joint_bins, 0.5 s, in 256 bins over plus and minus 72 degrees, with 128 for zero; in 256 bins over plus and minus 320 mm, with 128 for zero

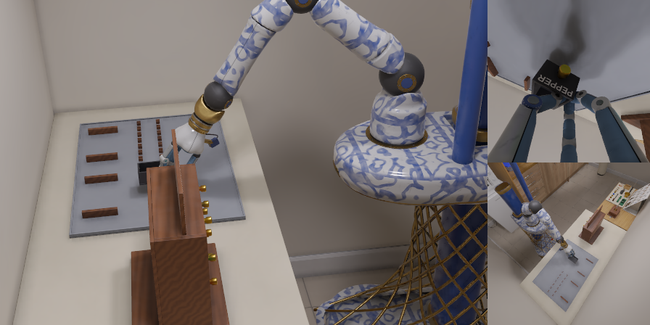R joints 3 43 -1 105 -54 -4 -40, 663 -23 879, 57 2 -82, -3 100 0, 0, tips 0 -10 146, 4 4 146, -6 4 145. Torso joints 558. Base. Camera 634 1663 1871, -9 -86 -50, -99 12 -3

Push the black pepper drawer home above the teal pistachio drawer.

66 111 87 158 162 121 127 36 128 128 128 128 128 128 128 128 128 128 128 128 128
